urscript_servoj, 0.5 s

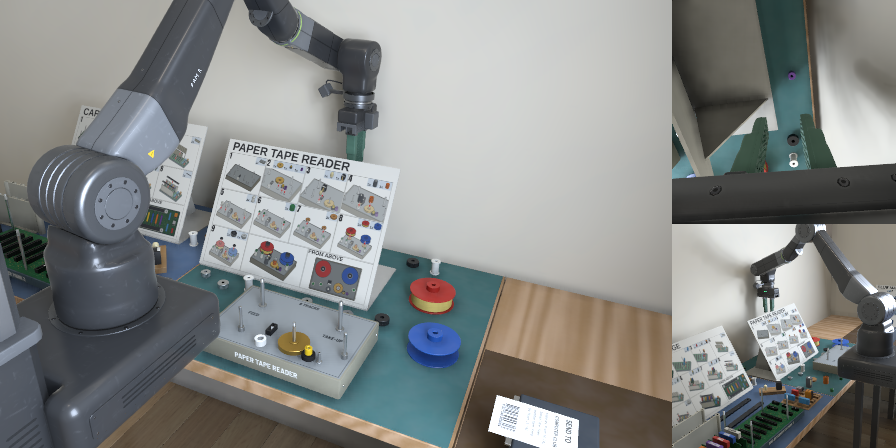R joints 7 53 58 0 69 -95, 679 -140 985, -1 0 -100, 100 -4 -1, 30. Torso joints 510. Base. Camera -429 -590 1389, 82 37 -43, 42 -91 4
servoj([0.1203, 0.9274, 1.0178, 0.0003, 1.2010, -1.6540])
rq_move(186)
set_torso([0.510])
set_base([0.000, 0.000, 0.0000])

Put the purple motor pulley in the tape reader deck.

servoj([0.1216, 1.0477, 1.0588, 0.0018, 1.0377, -1.6260])
set_base([0.000, 0.000, 0.0001])
